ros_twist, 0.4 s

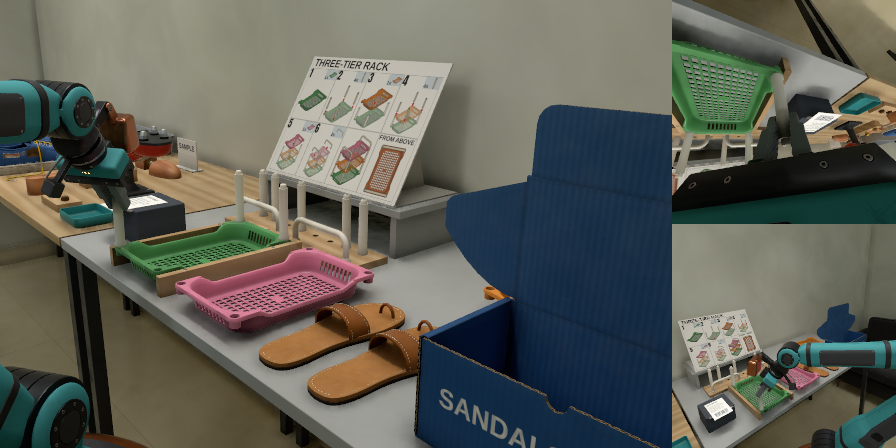R 244 212 904, 38 47 -80, -76 65 2, 16. Base. Camera 91 -925 1195, 44 85 -29, 89 -46 1

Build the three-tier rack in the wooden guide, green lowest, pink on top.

twist: {linear: {x: 0.006, y: -0.002, z: -0.018}, angular: {x: 0.00, y: 0.00, z: 0.00}}
gripper: {position: 0.000}
cmd_vel: {linear: {x: 0.000, y: 0.000}, angular: {z: 0.000}}
